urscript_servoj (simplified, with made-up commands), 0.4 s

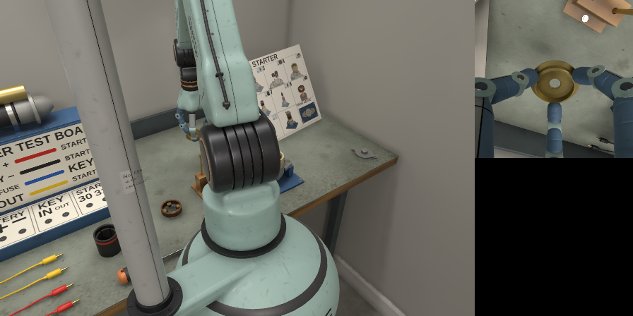R joints 18 28 113 3 33 -107, 425 -140 143, 1 0 -100, 7 100 0, 44, tips 0 -28 146, 27 16 146, -26 16 147. Torso joints 305. Base. Camera -446 292 744, 67 -45 -59, -56 -83 -1
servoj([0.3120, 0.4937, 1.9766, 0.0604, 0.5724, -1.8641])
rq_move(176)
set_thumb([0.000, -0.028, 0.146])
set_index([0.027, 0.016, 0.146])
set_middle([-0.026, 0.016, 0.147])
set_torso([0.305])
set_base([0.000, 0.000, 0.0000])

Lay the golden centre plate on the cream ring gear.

servoj([0.5103, 0.3781, 2.1428, 0.0912, 0.5311, -1.8817])
rq_move(202)
set_thumb([0.000, -0.019, 0.143])
set_index([0.014, 0.008, 0.141])
set_middle([-0.012, 0.009, 0.141])
set_base([0.000, 0.000, 0.0001])
